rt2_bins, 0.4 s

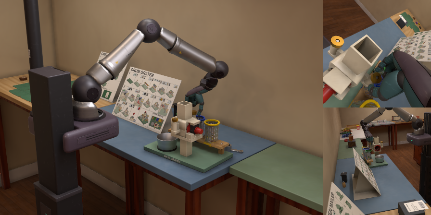R 546 -124 1090, 0 -1 -100, -25 97 -1, 23, tips 15 21 124, 14 74 127, 6 43 74, -10 40 66, -22 39 60. Base. Camera -870 -1382 1759, 66 68 -32, 72 -69 0

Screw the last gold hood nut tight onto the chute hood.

0 131 128 129 129 126 163 197 128 129 128 128 128 128 128 128 128 128 128 128 128 128 128 128 128 128
